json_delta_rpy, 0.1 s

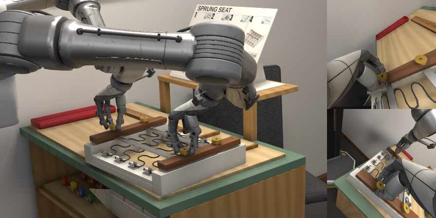R 528 -187 112, 0 0 -100, -22 98 0, 24, tips 15 30 134, 26 71 136, 6 70 135, -11 46 60. L 501 135 111, 0 0 -100, 23 -97 0, 25, tips 15 -29 134, 26 -70 135, 6 -72 135, -11 -46 60. Base. Camera -288 -1266 592, 55 79 -26, 81 -58 -5

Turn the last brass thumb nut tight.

{"right": {"grip": 0.31, "ring": {"ring_x": 0.0, "ring_y": -1.1, "ring_z": 2.3}}, "left": {"grip": 0.28, "thumb": {"thumb_x": -0.1, "thumb_y": 1.3, "thumb_z": -0.5}, "middle": {"middle_x": 0.0, "middle_y": 1.1, "middle_z": -0.1}, "ring": {"ring_x": 0.0, "ring_y": 1.1, "ring_z": 0.9}}}
